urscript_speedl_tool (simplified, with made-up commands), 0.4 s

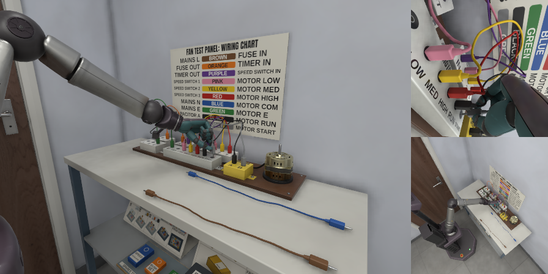R 17 221 701, 65 68 -33, 59 -19 78, 0, tips 11 36 124, 16 57 126, 6 45 63, -10 44 56, -22 42 51. Base. Camera 302, 0 25 97, 100 0 0

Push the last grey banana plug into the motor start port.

speedl(in_tool([-0.002, 0.000, 0.001, 0.00, 0.00, 0.00]), a=5)
rq_move(255)
set_thumb([0.005, 0.021, -0.009])
set_index([0.006, -0.021, -0.011])
set_middle([0.000, 0.000, 0.000])
set_ring([0.000, 0.000, 0.000])
set_little([0.000, 0.000, 0.000])
set_base([0.000, 0.000, 0.000])
